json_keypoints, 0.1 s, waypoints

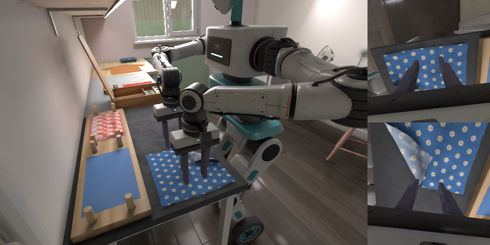R 384 138 54, 0 0 -100, 100 8 0, 50. L 374 334 53, 0 0 -100, 100 7 0, 50. Base. Camera 523 722 475, -26 -84 -49, -95 31 -3
{"right": {"points": [384.1, 138.3, 173.5, 349.4, 135.4, 53.5, 418.8, 141.4, 53.5]}, "left": {"points": [373.6, 334.4, 173.3, 408.5, 336.6, 53.3, 338.7, 331.9, 53.3]}, "base": [0.0, 0.0, 0.000]}

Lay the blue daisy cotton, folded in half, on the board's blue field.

{"right": {"points": [396.1, 141.8, 165.5, 362.7, 139.4, 45.1, 432.1, 145.3, 45.9]}, "left": {"points": [373.5, 334.3, 156.1, 408.5, 336.6, 36.1, 338.7, 331.9, 36.1]}, "base": [0.1, 0.0, 0.000]}
